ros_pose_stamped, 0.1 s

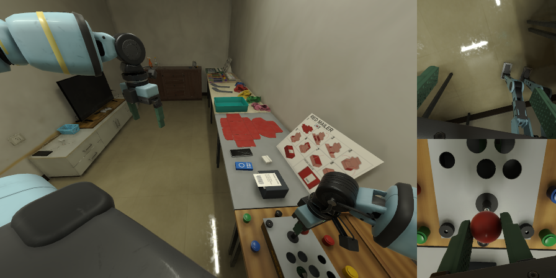R 445 -147 140, 0 0 -100, -71 71 0, 33. L 420 425 413, 0 0 -100, 0 -100 0, 110. Base. Camera 129 41 647, 72 37 -59, 45 -89 0
right_pose: {position: {x: 0.4451, y: -0.1467, z: 0.1398}, orientation: {x: 0.384, y: -0.923, z: 0.002, w: 0.001}}
right_gripper: {position: 0.0335}
left_pose: {position: {x: 0.4195, y: 0.4255, z: 0.4130}, orientation: {x: -1.000, y: -0.001, z: -0.002, w: 0.001}}
left_gripper: {position: 0.1100}
base: {forward: 0.0000, left: 0.0000, turn_left: 0.000}

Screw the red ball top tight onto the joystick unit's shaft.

right_pose: {position: {x: 0.4451, y: -0.1469, z: 0.1278}, orientation: {x: 0.391, y: -0.920, z: -0.003, w: 0.000}}
right_gripper: {position: 0.0286}
left_pose: {position: {x: 0.4193, y: 0.4246, z: 0.4132}, orientation: {x: -1.000, y: -0.001, z: -0.002, w: 0.001}}
base: {forward: -0.0001, left: 0.0000, turn_left: 0.000}
